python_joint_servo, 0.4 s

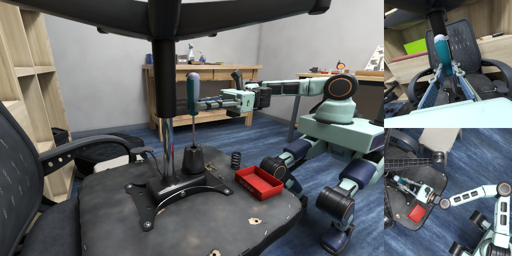R joints 70 96 89 123 -4 -47 86, 699 -33 781, 99 11 2, 11 -99 2, 21. Torso joints 27. Base. Camera 942 390 886, -45 -83 -33, -88 47 0
arm.servo_j([1.224, 1.681, 1.561, 2.153, -0.069, -0.812, 1.498])
arm.gripper.move(0.021)
torso.move(0.027)
base.move(0.000, 0.000, 0.000)

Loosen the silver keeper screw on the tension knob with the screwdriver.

arm.servo_j([0.820, 1.701, 1.594, 2.067, -0.123, -1.648, 1.474])
arm.gripper.move(0.000)
